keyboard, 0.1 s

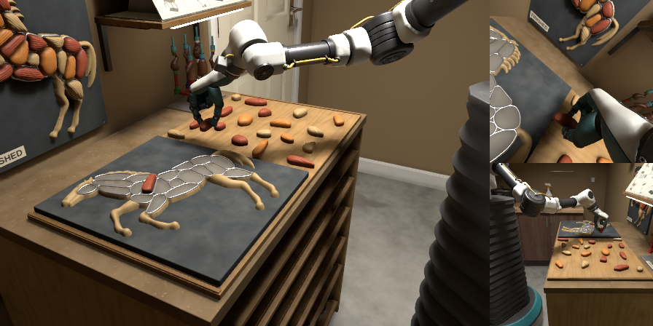R -98 383 933, -1 100 0, -92 -1 39, 11, tips 15 28 124, 16 64 125, 7 45 63, -10 42 56, -22 42 51. Base. Camera 471, -1 47 88, 100 1 0

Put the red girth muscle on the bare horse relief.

> a4 r1 s24 e3 x11
